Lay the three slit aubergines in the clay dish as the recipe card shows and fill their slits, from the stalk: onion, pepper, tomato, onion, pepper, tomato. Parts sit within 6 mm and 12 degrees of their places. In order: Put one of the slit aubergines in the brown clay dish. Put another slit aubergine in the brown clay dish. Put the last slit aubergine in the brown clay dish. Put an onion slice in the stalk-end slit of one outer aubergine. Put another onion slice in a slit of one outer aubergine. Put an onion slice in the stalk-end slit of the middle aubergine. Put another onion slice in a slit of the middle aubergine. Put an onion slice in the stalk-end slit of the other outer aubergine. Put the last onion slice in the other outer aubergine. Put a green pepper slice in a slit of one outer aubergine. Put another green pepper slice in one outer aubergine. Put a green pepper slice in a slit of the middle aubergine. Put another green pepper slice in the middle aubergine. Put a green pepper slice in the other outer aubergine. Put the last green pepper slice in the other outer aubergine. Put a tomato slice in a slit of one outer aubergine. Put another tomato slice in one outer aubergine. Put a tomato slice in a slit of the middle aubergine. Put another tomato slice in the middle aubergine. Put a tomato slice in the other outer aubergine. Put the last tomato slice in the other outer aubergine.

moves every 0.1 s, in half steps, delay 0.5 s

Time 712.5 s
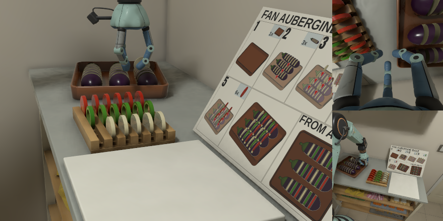C519 R481555503502600495551503586026t500479646i518510646m482511646e416442476

R494500388502536502500
R494500388502534500500
R494502390500534500500
R494512406500530500500
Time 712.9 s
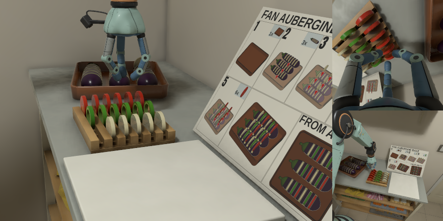C519 R480555479500600497571502570026t500479646i518510646m482511646e415437464

R497522424502526500500
R498520456500516500500
R498512484
hold
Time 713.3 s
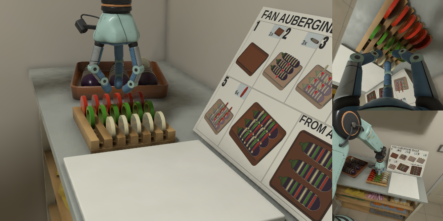C519 R479555454500600499587500548026t500479646i518510646m482511646e414435454

R500502500
hold
hold
hold
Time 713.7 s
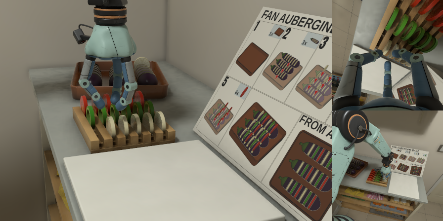C519 R478559444500600500593500537026t500479646i518510646m482511646e416437449

R500512502
R500524502
R500530500
R500530500t500504500i497498500m503498500
R500524500
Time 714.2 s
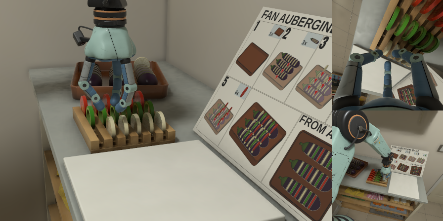C519 R478559444500600500593500537026t500479646i518510646m482511646e416437449

R500518500t500504500i497498500m503498500
Rt500504500i496498500m504498500
R500504500t500504500m504498500
Rt500504500i496498500m504498500
